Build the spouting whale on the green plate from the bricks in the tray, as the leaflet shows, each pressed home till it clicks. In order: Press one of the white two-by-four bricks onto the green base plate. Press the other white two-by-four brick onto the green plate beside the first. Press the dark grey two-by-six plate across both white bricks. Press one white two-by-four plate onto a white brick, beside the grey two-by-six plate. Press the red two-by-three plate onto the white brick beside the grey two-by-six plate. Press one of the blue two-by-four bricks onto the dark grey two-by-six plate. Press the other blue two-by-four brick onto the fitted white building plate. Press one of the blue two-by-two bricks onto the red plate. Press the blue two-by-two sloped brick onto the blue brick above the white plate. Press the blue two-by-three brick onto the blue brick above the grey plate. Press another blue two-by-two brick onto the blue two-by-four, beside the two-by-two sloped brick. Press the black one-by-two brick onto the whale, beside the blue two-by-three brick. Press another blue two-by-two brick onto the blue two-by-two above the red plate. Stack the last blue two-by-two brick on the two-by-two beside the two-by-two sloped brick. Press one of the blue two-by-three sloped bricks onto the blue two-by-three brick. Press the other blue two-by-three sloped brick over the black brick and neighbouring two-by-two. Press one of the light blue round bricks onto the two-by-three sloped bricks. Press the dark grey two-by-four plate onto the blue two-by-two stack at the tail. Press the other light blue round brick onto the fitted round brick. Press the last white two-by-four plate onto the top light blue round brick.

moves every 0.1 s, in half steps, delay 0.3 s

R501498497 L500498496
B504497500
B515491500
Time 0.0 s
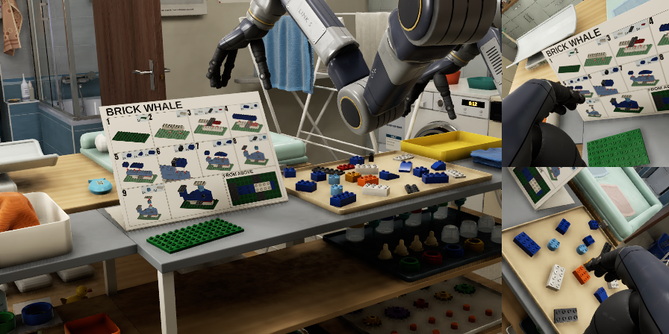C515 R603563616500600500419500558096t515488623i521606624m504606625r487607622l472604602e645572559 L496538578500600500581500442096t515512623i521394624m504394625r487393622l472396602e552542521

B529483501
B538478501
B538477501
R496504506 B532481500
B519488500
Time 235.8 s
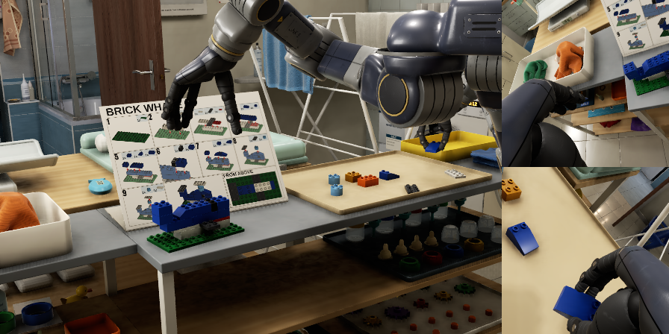C515 R621597678500600500422500562026t515525624i523567625m506566626r490543556l478542551e653594605 L481547509500600500581500442096t515512623i521394624m504394625r487393622l472396602e531521553

R405492450500502500500
R406494448498504501500e475508503
R406494448501504502500
R408492447501504502500
R407492445500504500500
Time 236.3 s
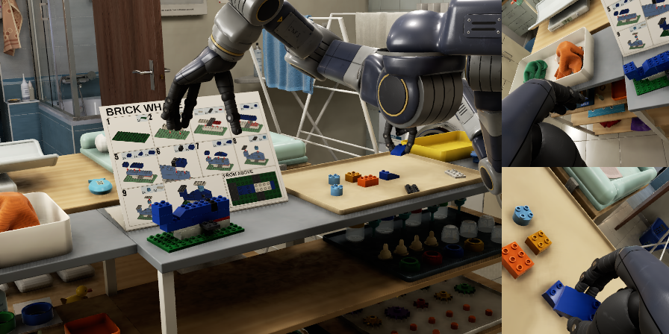C515 R594596666500600500424500565026t515525624i523567625m506566626r490543556l478542551e644598604 L481547509500600500581500442096t515512623i521394624m504394625r487393622l472396602e531521553

R408494443500504500500
R410494442500504500500
R410492442500504500500e461486534
R410492442500504500500
R412494441501504502500
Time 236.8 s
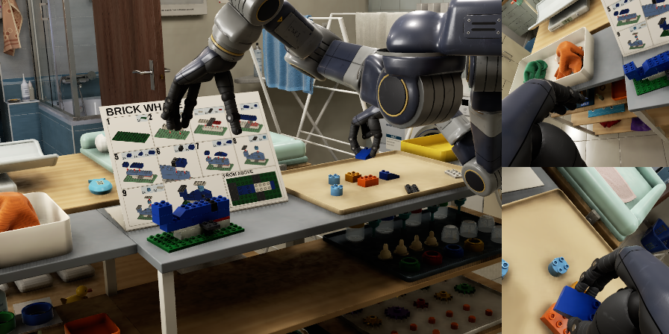C515 R566594650500600500427500568026t515525624i523567625m506566626r490543556l478542551e635598608 L481547509500600500581500442096t515512623i521394624m504394625r487393622l472396602e531521553

R413494439501504502500
R412494437500504500500
R414494436498504501500e424472526
R416492435498504501500e422470521
R416492435501504502500e418468509
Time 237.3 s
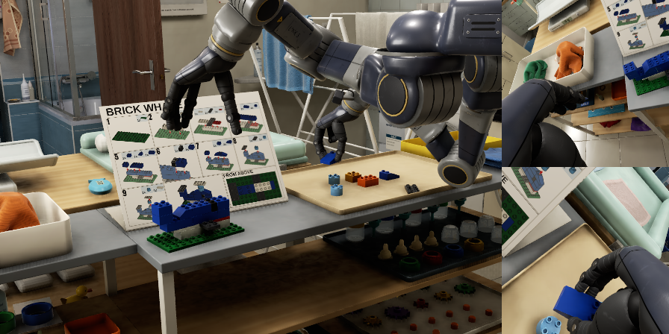C515 R544593636500600501429500571026t515525624i523567625m506566626r490543556l478542551e619593617 L481547509500600500581500442096t515512623i521394624m504394625r487393622l472396602e531521553

R415494434501504502500
R416494431501504502500
R418492430500504500500
R420492430500504500500
R420494430e421460472
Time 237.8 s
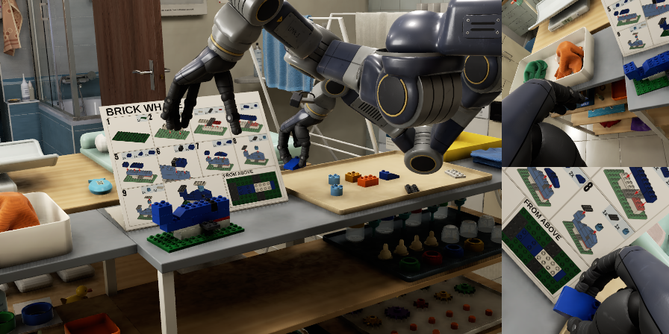C515 R518591616500600500432500574026t515525624i523567625m506566626r490543556l478542551e597585618 L481547509500600500581500442096t515512623i521394624m504394625r487393622l472396602e531521553

R422494429501504502500e425458466
R424492428e426460457
R423492426499504503500e429460448
R423494426e433456442
R425494426500504500500
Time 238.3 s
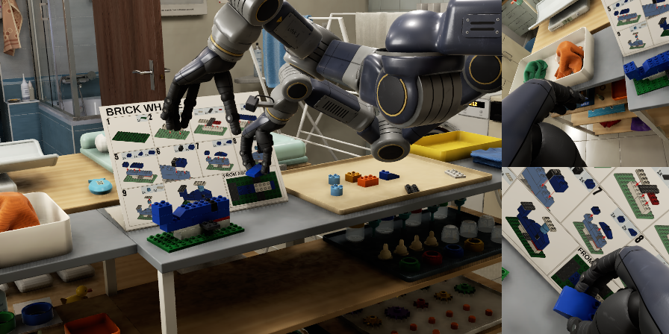C515 R497590599500600501435500576026t515525624i523567625m506566626r490543556l478542551e575574610 L481547508500600500581500442096t515512623i521394624m504394625r487393622l472396602e531521553

R430496428500504500500
R434500431501504502500
R446508441
R460514455501502502500
R479510478
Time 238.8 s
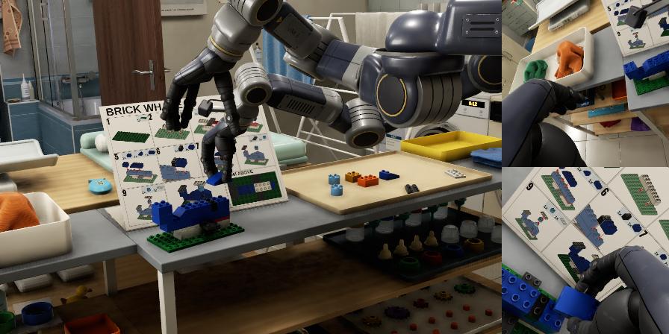C515 R476589579501600500438501578026t515525624i523567625m506566626r490543556l478542551e558561591 L481547508500600500581500442096t515512623i521394624m504394625r487393622l472396602e531521553

hold
hold
hold
hold
hold
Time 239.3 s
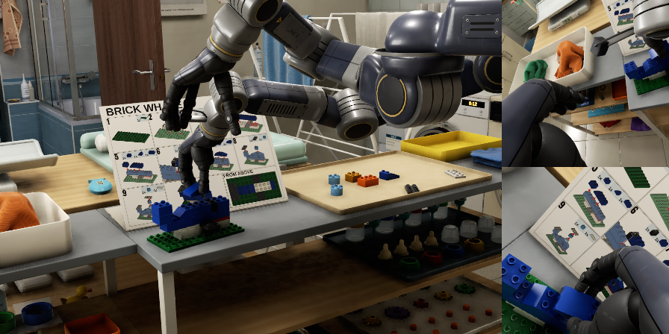C515 R468591571500600501439500579026t515525624i523567625m506566626r490543556l478542551e555557583 L481547508500600500581500442096t515512623i521394624m504394625r487393622l472396602e531521553

R505498502
hold
hold
hold
R503512503498502501500
R505524502498504501500
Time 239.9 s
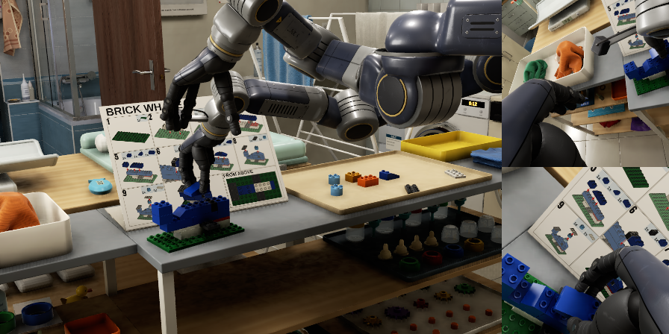C515 R469591572500600500439500579026t515525624i523567625m506566626r490543556l478542551e555558584 L481547508500600500581500442096t515512623i521394624m504394625r487393622l472396602e531521553

R505524502
R503518501
R503512501
R504508499
hold
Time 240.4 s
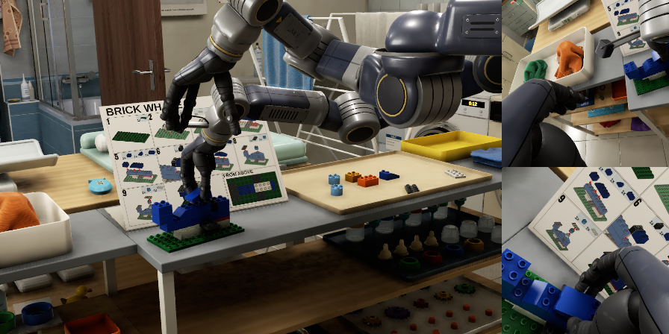C515 R469596572500600500440500580026t515525624i523567625m506566626r490543556l478542551e556560583 L481547508500600500581500442096t515512623i521394624m504394625r487393622l472396602e531521553

hold
R503498501
R503494501t502522493
R502492499500498500500
R503494497
